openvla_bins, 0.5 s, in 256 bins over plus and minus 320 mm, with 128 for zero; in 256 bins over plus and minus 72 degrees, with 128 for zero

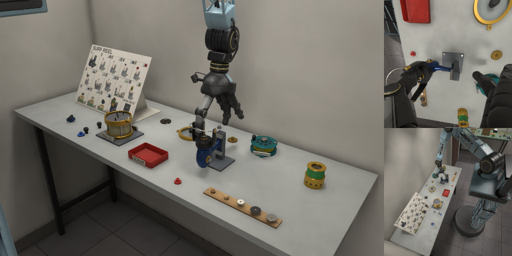R 72 -13 1112, -7 93 35, 63 -23 74, 123, tips 0 -76 175, 30 123 158, 0 70 178, -30 123 159. Base. Camera 619, 0 -90 -44

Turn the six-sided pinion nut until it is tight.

138 131 123 128 128 128 197 128 129 128 128 128 128 128 128 128 128 128 128 128 128 128
